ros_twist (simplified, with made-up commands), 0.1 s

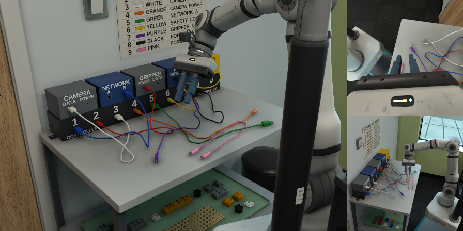R 401 187 174, -38 49 -78, 79 62 0, 20. Camera -541 491 574, 87 -26 -42, -29 -96 -2

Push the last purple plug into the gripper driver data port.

twist: {linear: {x: -0.035, y: 0.096, z: -0.080}, angular: {x: 0.09, y: 0.07, z: 0.70}}
gripper: {position: 0.020}
